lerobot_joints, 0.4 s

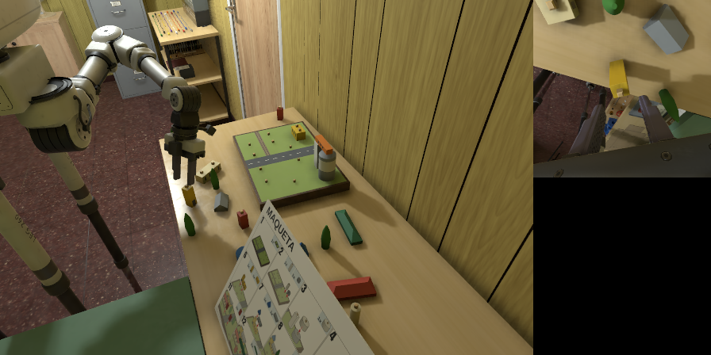R joints -82 105 94 142 64 72 -101, 487 6 104, -23 -25 -94, 74 -67 0, 44. Torso joints 607. Base. Camera 646 -781 686, 8 78 -62, 98 -16 -8
{"j1.pos": -82.1, "j2.pos": 104.9, "j3.pos": 93.8, "j4.pos": 141.5, "j5.pos": 63.5, "j6.pos": 71.6, "j7.pos": -100.6, "grip.pos": 40, "t1.pos": 606.7, "forward.pos": 0.0, "left.pos": 0.0, "turn_left.pos": 0.0}

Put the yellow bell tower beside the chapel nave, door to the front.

{"j1.pos": -80.0, "j2.pos": 102.2, "j3.pos": 101.3, "j4.pos": 140.8, "j5.pos": 70.3, "j6.pos": 68.7, "j7.pos": -100.4, "grip.pos": 40, "t1.pos": 607.0, "forward.pos": -0.2, "left.pos": 0.1, "turn_left.pos": 0.0}
